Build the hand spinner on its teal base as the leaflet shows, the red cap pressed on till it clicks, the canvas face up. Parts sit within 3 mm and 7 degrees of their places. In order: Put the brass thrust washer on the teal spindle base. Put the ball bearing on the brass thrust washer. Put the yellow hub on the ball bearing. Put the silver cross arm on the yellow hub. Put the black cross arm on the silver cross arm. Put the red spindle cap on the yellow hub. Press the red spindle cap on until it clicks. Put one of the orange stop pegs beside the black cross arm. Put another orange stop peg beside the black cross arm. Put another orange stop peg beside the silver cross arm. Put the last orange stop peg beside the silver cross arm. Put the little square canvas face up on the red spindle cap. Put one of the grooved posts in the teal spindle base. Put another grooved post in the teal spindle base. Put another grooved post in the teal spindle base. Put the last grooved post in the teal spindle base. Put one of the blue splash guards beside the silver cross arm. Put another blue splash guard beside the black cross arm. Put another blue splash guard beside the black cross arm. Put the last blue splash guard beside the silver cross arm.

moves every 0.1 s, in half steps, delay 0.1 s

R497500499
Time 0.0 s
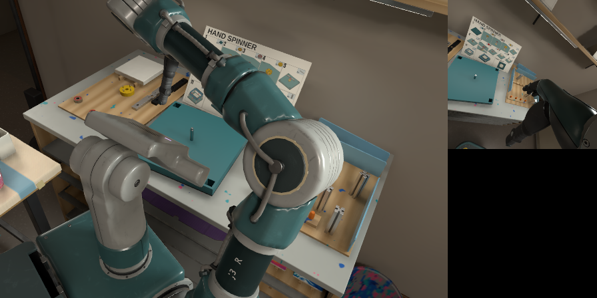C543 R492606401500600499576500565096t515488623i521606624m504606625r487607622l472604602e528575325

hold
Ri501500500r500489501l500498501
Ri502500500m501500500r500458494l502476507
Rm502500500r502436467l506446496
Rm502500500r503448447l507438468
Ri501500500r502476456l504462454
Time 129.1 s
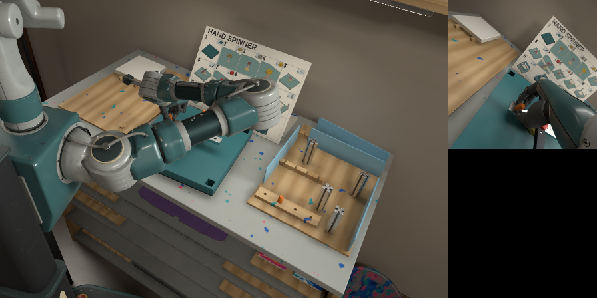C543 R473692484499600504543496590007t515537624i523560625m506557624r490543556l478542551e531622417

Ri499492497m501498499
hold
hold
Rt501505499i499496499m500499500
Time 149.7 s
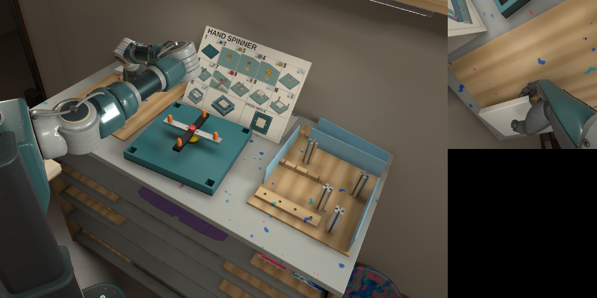C543 R439701563506535594497594466050t515515625i524579626m506580625r490541566l479540559e483631470

hold
hold
hold
R499498498501498497500t500503500i500497500m500497500
R498498496502496495500t500505500i500495500m500495500
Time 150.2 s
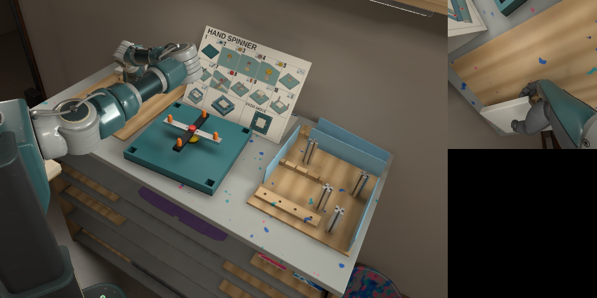C543 R439700562506532595498595469050t515515625i524579626m506580625r490541566l479540559e484631469

R498498496500492491500t500506500i500495500m500495500
R498496496501488488500t500505500i500494500m500494500
R496496495503486486500t500505500i500494500m500494500
R496498495504484483500t500505500i500494500m500494500
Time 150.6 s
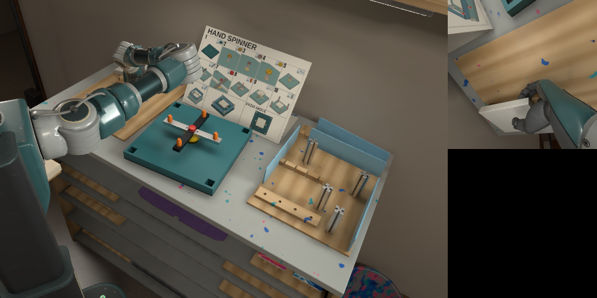C543 R438700563503531595503595469040t515519625i524574626m506575626r490541566l479540559e484631469

R496498495505484482500t500506500i500494500m500494500
R498498496505484482500t500506500i500494500m500494500
R498498496506486484500t500506500i500494500m500494500
R497496497507488486500t500506499i500494499m500494499
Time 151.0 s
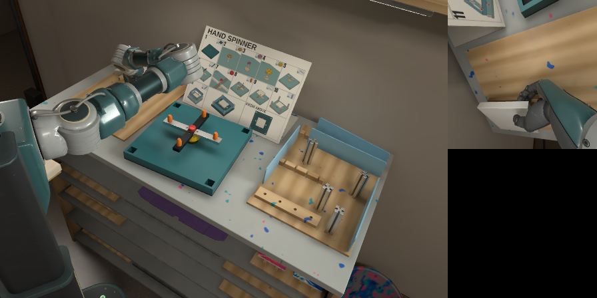C543 R438700562495528596520594474025t515526625i524566626m506567626r490541566l479540559e484631469

R496498495505490491500t500506499i500494499m500494499
R498498496504494494500t500506500i500494500m500494500
Rt500501500i499500500m500499500
Rt501512496i499496498m500496498r500500499l500500499
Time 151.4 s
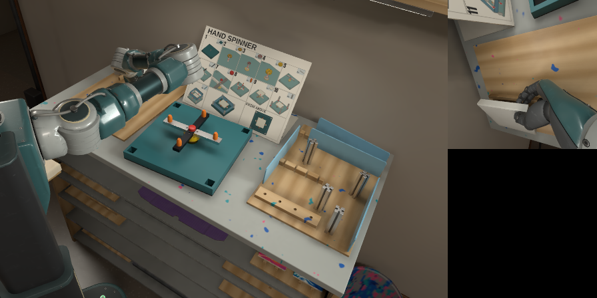C543 R437699562489525596528594479015t515531625i524561626m506561626r490541566l479540559e484632469

Rt502523491i498491496m499492495r500500497l500500497
Rt503528488i498487495m499488494
Ri498486495m499487494r500500497
Ri497485495m499486494r500500497l501501498
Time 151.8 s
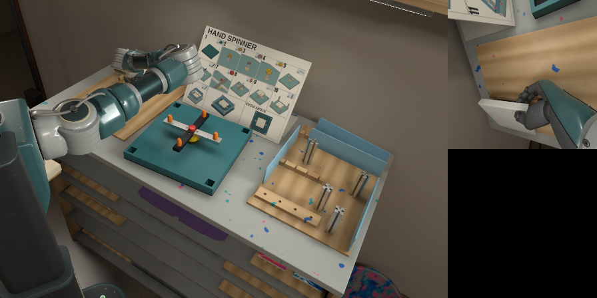C543 R437700562490524596529594479013t516534624i524561625m506561625r490540564l478540557e484632469

Rt502526489l501501498
Rr500500497l501501498
Rm500487494r500501497l500500498
hold
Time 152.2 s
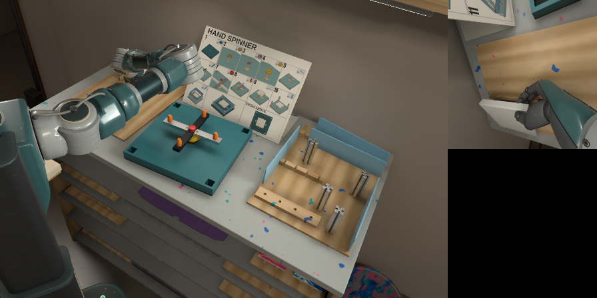C543 R437700562490524596529594479012t515534624i523561625m505561625r490540561l479541555e484632469

Rr500501497l500500498
R498496496502500505500
R498492496505500511500
R500486496508500518500r500501499l500501499
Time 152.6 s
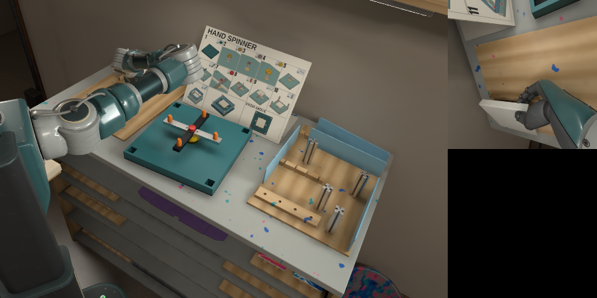C543 R437699562489524597528594480012t515534624i523561625m506561625r490541557l478541552e485632469

R501480497513498525500
R503480497517498528500
R500480496518500527500
R498480496515500520500
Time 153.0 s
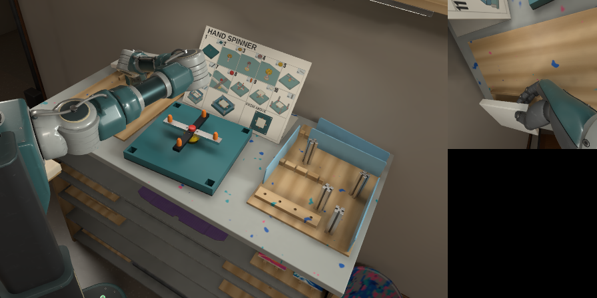C543 R437696562486514598512599488012t515534624i523561625m506561625r490542557l478542551e490633464

R496478495509500511500
R487462486504498505500
R474444474503496503500
R453436457503494501500
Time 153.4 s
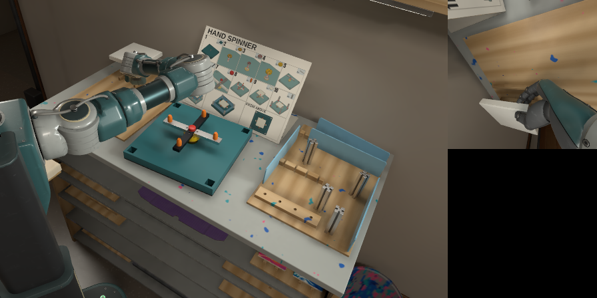C543 R436691561485506599502600494012t515534624i523561625m506561625r490542557l478542551e493634461

R436438443500494500500
R422444436500492500500
R418452433502490499500
R417460430503490501500e486484513
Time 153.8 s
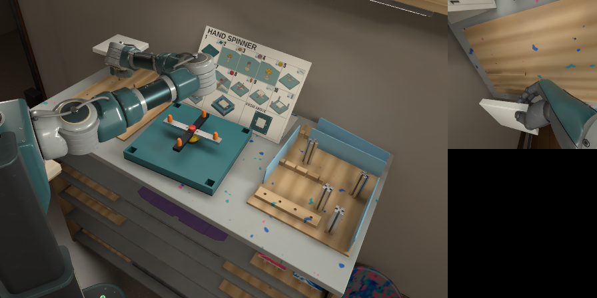C543 R424678551480505598502600495012t515534624i523561625m506561625r490542557l478542551e494633460

R417462430503492501500
R416466428502492499500
R413474427500490500500
R413480427501490502500
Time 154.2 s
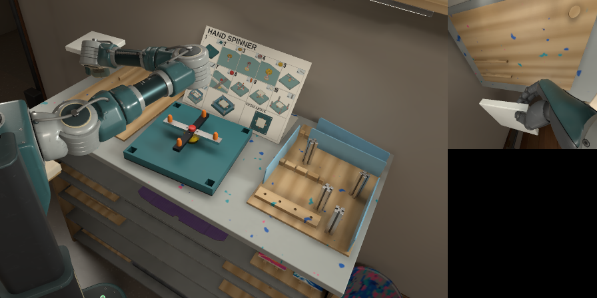C543 R409671538474504597502600496012t515534624i523561625m506561625r490542557l478542551e490629464

R414488429501490502500
R419500431502492499500
R430514439502492499500e444490538
R454524459e461494526
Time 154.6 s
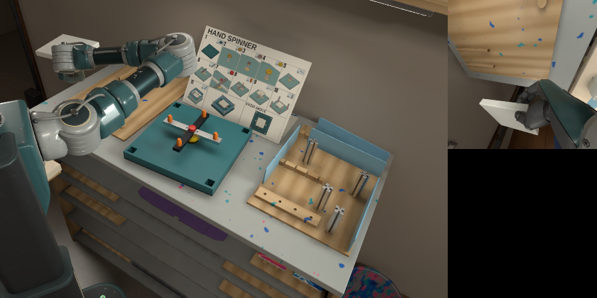C543 R389668521467504594502600496012t515534624i523561625m506561625r490542557l478542551e479626472

R477524477e482504514
R492516491500498500500t502526489r500501499
hold
R499500498
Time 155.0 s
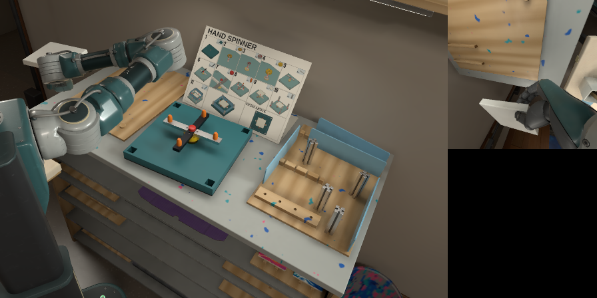C543 R382673516464504593502600497012t515533624i523561625m506561625r490542556l478542551e473626476

hold
hold
hold
B497498498
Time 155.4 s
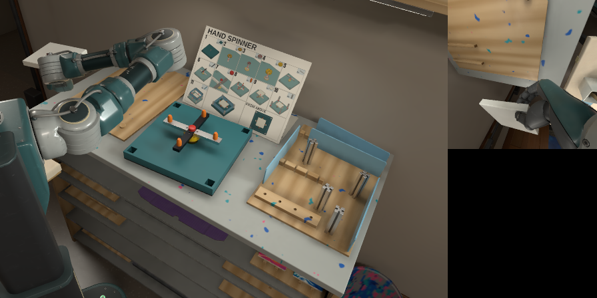C543 R382673516464504593503600497012t515533624i523560625m506561625r490543556l478542551e473626476

B489492493
B478484486
B467475479
R506496493501500502500 B457469473
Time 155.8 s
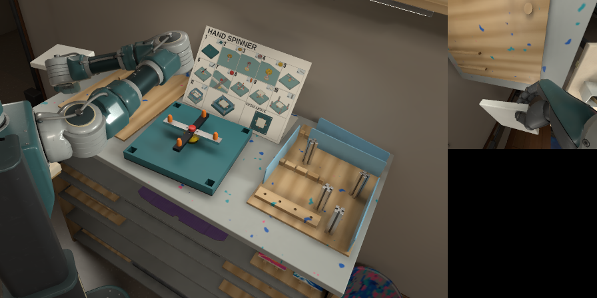C543 R392673513467504594503600496012t515533624i523560625m506561625r490543556l478542551e480626472

B451465470
B449464469
B450464469
B454467471
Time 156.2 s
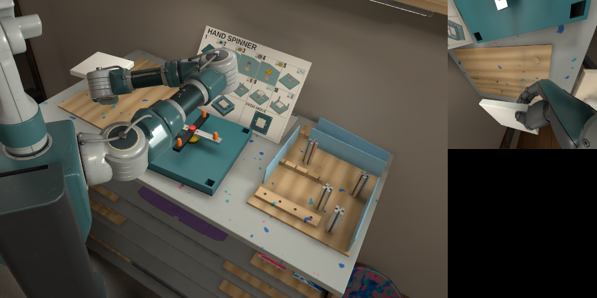C543 R427673501475504597502600496012t515533624i523560625m506561625r490543556l478542551e509626454

B461472475
B471479481
B482487489
B492494495
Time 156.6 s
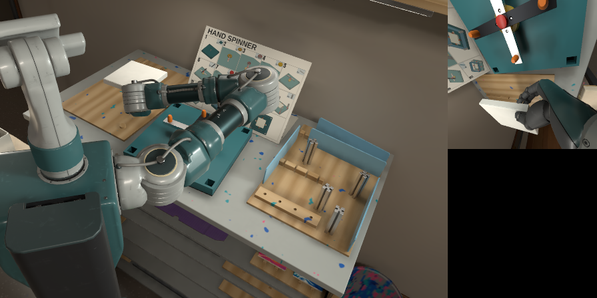C543 R453673490481504598501600496012t515533624i523560625m506561625r490543556l478542551e533626437

B494494496
R498500501 B488486491
B477474483
B468464476
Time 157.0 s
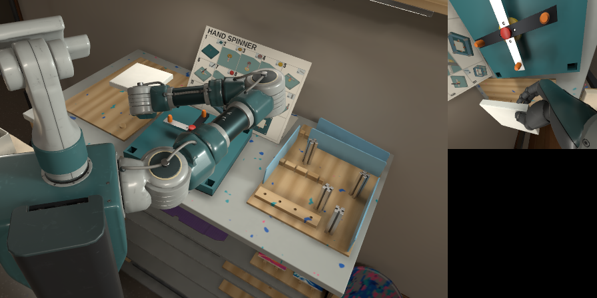C543 R456673489483505598502600496012t515533624i523560625m506561625r490543556l478542551e539626432

B461457472
B459454471
B458454471
B461457472
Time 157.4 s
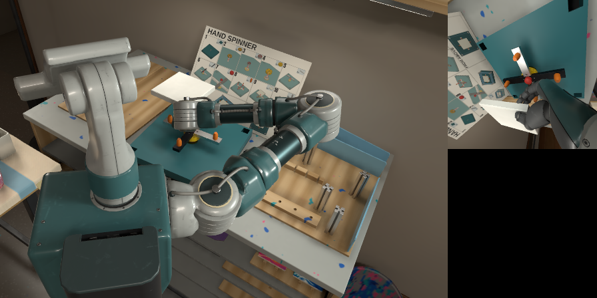C543 R495673475492504600501600496012t515533624i523560625m506561625r490543556l478542551e567626414

B465462475
B473469480
B481478486
B490489493
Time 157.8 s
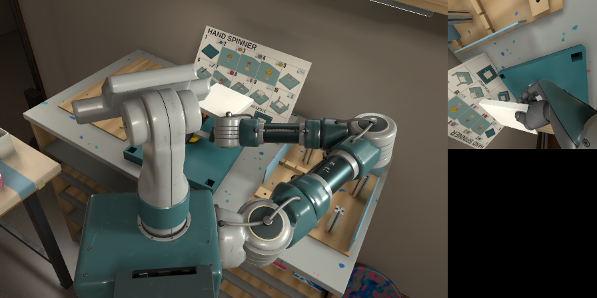C543 R522673462498504600501600496012t515533624i523560625m506561625r490543556l478542551e591626396

hold
hold
hold
hold
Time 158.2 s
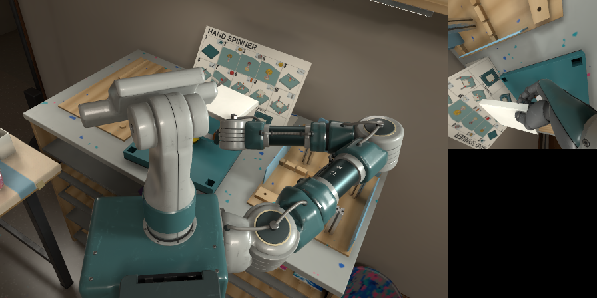C543 R523673462499504600501600496012t515533624i523560625m506561625r490543556l478542551e594626393

hold
hold
Rt501526489i499485494
hold
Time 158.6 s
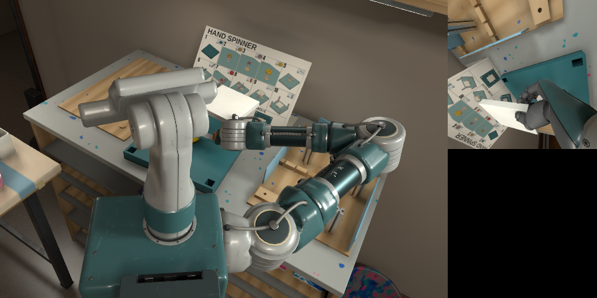C543 R524673461499504600501600496012t515533624i523560625m506561625r490543556l478542551e595626392

hold
Rt503526489i498488495
R497496497
R494490496
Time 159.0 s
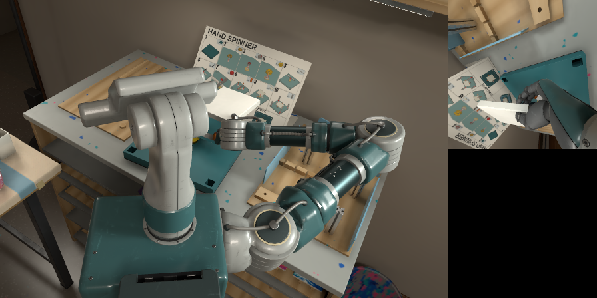C543 R524673461499504600501600496012t513533624i524559625m506561625r490543556l478542551e595626392

R484484494501496502500
R464488487501490506500
R443498484501482508500t505527489
R426516480501478508500
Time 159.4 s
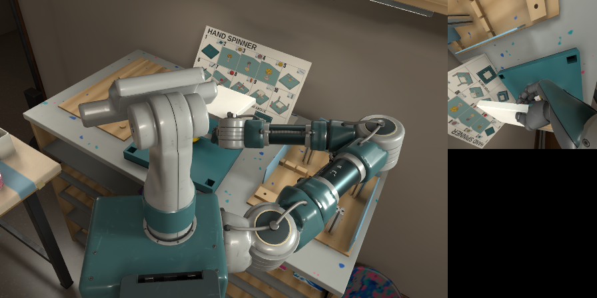C543 R519671460494504600498600496012t513532624i524558624m506561625r490543556l478542551e594625393

R423532479502478510500
R432544480500480511500
R449546483501484508500
R472538491
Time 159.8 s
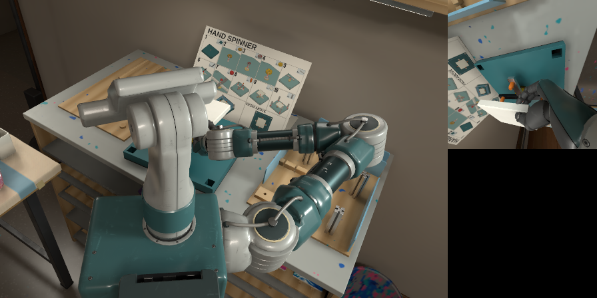C543 R504678456479503598492600495012t514532624i524559624m506561625r490543556l478542551e589629398

R489526494500496500500
R497512497
hold
R499500498t505528489
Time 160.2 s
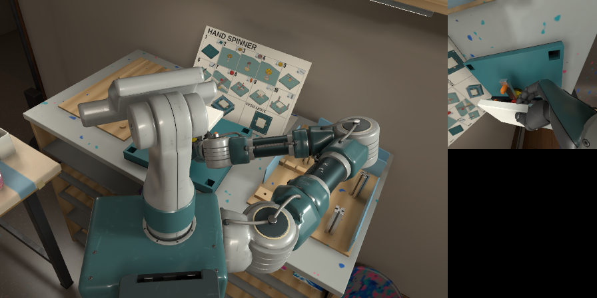C543 R501683455477503597491600495012t514532624i524559624m506561625r490543556l478542551e588632400

hold
hold
hold
R498500496
R498504496
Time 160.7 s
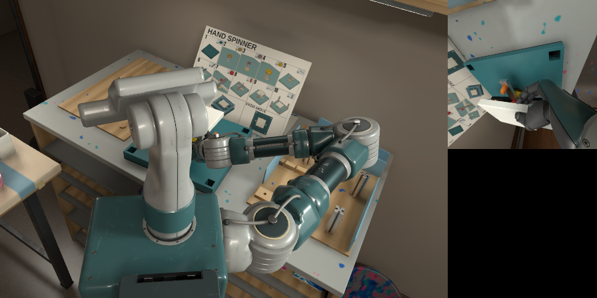C543 R502683455476503597491600495012t514532624i525559624m506561625r490543556l478542551e588632400

R498508496500498500500
R498510496t506528489
R498510496502498499500
R498510496
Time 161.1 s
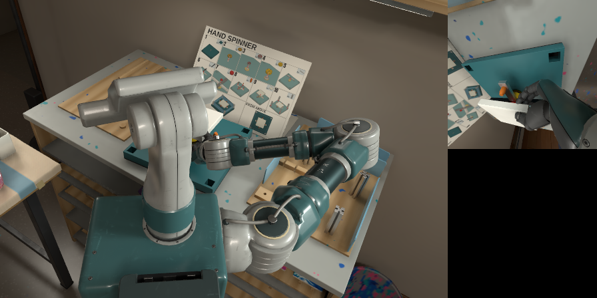C543 R501684455476503597491599495012t514533624i525559624m506561625r490543556l478542551e588633400

R499510498
R499510498e502502499
R498510496
R497510497
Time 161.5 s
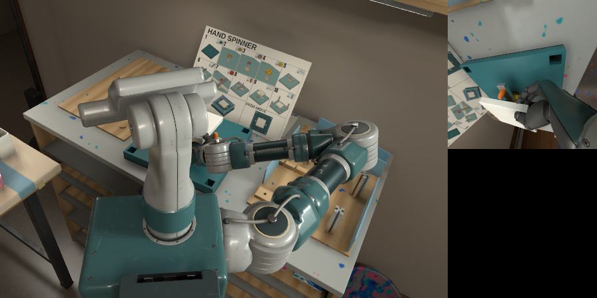C543 R502687455475503597492600495012t516533624i525559625m506560625r490543556l478542551e588635400

R497512497
R499510498
R499510498
R499510498
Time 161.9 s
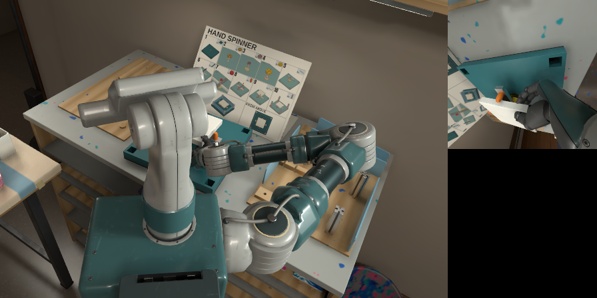C543 R501690455475503597492600495012t516533624i525559625m506560625r490543556l478542551e587636401

R497510497
R497510497
R499510498
R499512498
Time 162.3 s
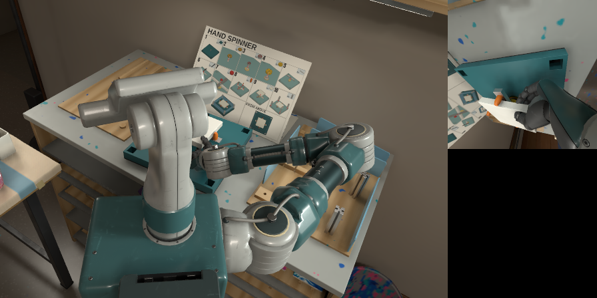C543 R501692455475503597492600495012t516533624i525559625m506560625r490543556l478542551e587637401

R499510498
R497510497i497487495
hold
R498504496
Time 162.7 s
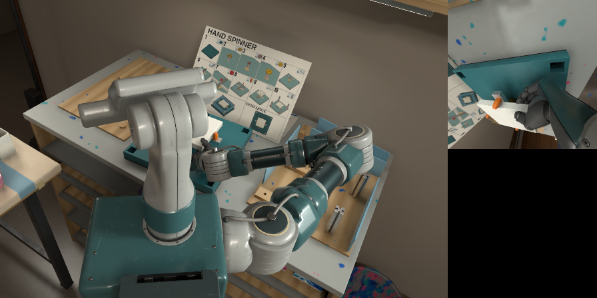C543 R502694455475502597492600496012t515533624i525559625m506561625r490543556l478542551e587639401

hold
hold
Rt505526490m499488495
Rt502513496i499494498m500494498
Rt500499500i500501500m501500500
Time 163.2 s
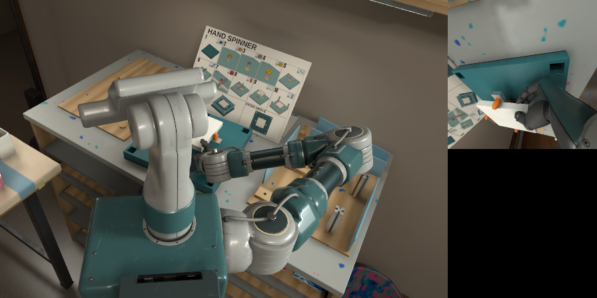C543 R502695455475502597492600496012t515533624i524559625m506561625r490543556l478542551e587639401

Rm500501500
Rt500499500i500502500m500502500
Rt501499500i500502500m499502500
Rt501498500i500503500m500503500
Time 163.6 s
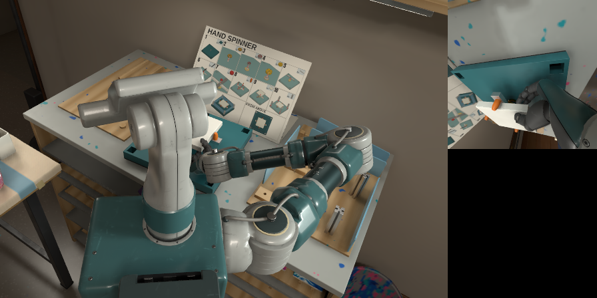C543 R502695455475502597492600495016t514530625i524561625m506562626r490543556l478542551e587639401

Ri500502500
Rt500499499i500501500
R499500492
R502498479m500501500
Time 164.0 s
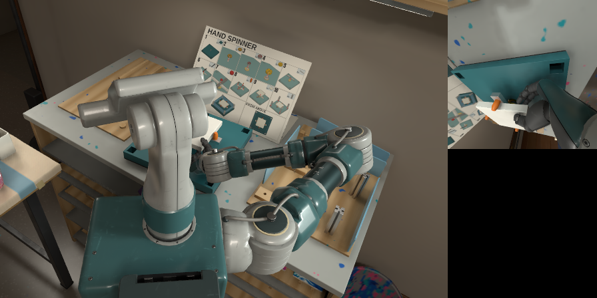C543 R502695455475503597492600495021t515528625i524563625m506564625r490543556l478542551e587639401

R503498466
R506496458500500500500
R504488459493498499500m500501499
R504476463481498495500r500498502l500499502
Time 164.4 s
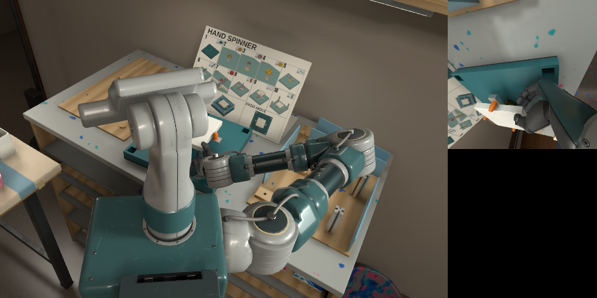C543 R502694449475503597492600495022t515527624i524563625m506565625r490543556l478542551e588640400

R501464473479498496500i500501500m500501500r500499504l501498503
R501462482486500497500t500501501m500500501r500497504l501497504e505458491
R511458491488510499500i499502501r500499506l501499505
R530452493486524497500r500499503
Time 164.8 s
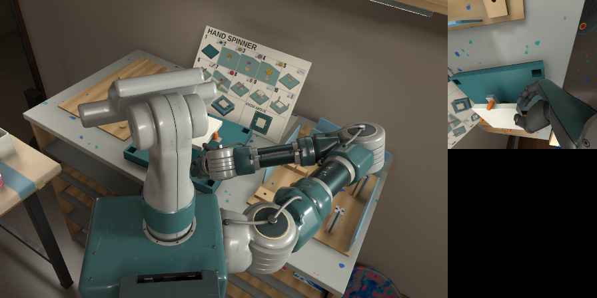C543 R504689443474515595494598483022t515528624i524564625m506566625r490541559l479540554e590633398

R549452492479538498500r500500502
R568458490473552499500r500500502l500500502
R579466491470560500500
R582472492469562503500r500500502
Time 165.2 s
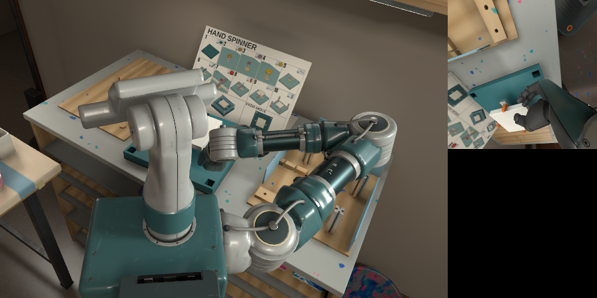C543 R514680442498529596489595471022t515528625i523565626m506565625r490540563l479539558e592625395

R583478494470562507500r500500502l500500501
R583480496469562509500e524492470
R585482495471562513500e528496464
R586484497474562516500e529504461
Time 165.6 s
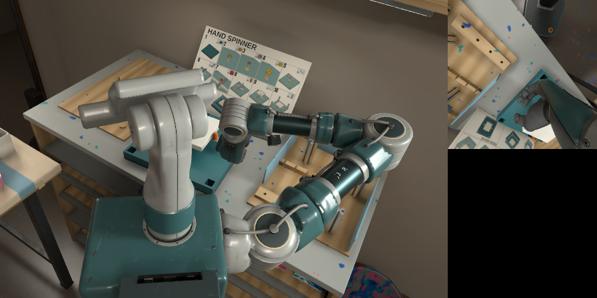C543 R534676440536550579470586459022t515528625i523565626m506565625r490540566l478539559e596622389

R586486497476562519500e535510454
R588488496478562520500
R588490496482562523500
R591492497484560524500
